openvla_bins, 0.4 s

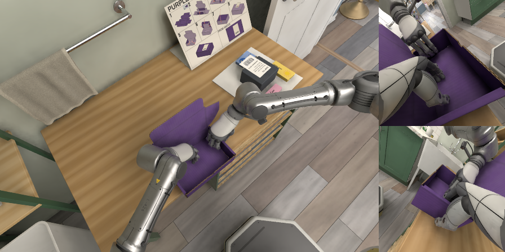R 119 71 846, -2 52 86, -80 51 -33, 15, tips 15 28 134, 25 61 135, 7 58 136, -11 58 132. L -13 151 828, 0 50 86, -77 55 -32, 45, tips 14 -20 134, 25 -81 135, 6 -82 135, -11 -82 131. Base. Camera 1627, -9 -44 -89

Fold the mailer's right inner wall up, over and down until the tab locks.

129 127 128 124 123 130 10 129 137 127 127 124 127 127 126 127 128 128 128 128 128 128 128 128 128 121 128 128 128 128 128 128 128 128 128 128 128 128 128 128 128
